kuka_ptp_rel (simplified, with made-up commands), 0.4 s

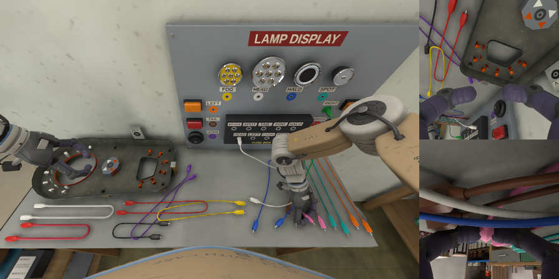R joints 81 11 -143 80 -71 21 -153, 231 -354 852, -51 -41 -75, 63 -78 0, 9, tips 0 -16 129, 0 10 128. L joints 128 81 -124 127 -64 13 -11, 331 343 1074, 22 -38 -90, 87 50 0, 26, tips 0 22 130, 0 -21 131. Torso joints 604. Base. Head 0 50. Camera 93 3 1468, 64 0 -77, 0 -100 0

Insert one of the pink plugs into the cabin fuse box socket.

R: PTP_REL {A1 2.55, A2 13.12, A3 6.84, A4 25.36, A5 1.09, A6 -9.40, A7 22.63}
R: GRIP(0.0)
R: SET_thumb({thumb_x 0.0, thumb_y -4.0, thumb_z 3.3})
R: SET_index({index_x 0.0, index_y 4.6, index_z 4.6})
L: PTP_REL {A1 0.02, A2 0.21, A3 -0.02, A4 -0.02, A5 -0.07, A6 0.01, A7 -0.21}
L: GRIP(26.0)
